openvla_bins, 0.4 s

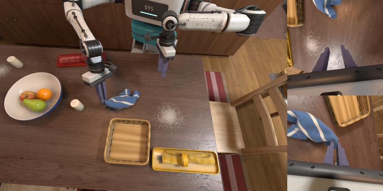R -207 19 680, -4 78 63, -53 51 -67, 10. L 95 -128 720, -3 63 77, -22 -76 61, 40. Base. Camera 754, 2 -43 -90

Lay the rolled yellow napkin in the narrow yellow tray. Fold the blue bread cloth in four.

115 140 144 128 128 128 10 105 140 136 145 121 114 79 128 128 128
